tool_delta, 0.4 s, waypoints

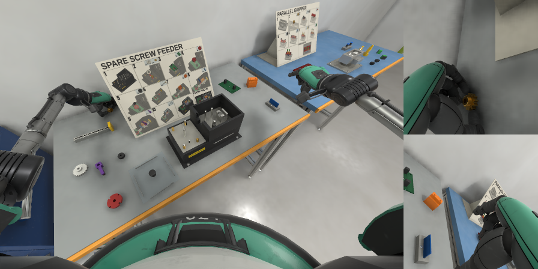R 365 348 485, 13 86 49, -20 -46 87, 72, tips 15 -12 123, 15 106 124, 6 43 75, -10 40 67, -22 39 59. L -460 517 530, -17 98 12, -48 3 -88, 16, tips 17 -25 106, 17 -69 108, 6 -43 74, -10 -40 66, -21 -39 60. Base. Head 0 52. Camera 1416, 0 80 60, 100 0 0

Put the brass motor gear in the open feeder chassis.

R500500500500500500499t500500500i500500500m500500501r500500500l500500500 L500500500500500500491t501495500i501509500m501500500r500501500l500500500 B500500500
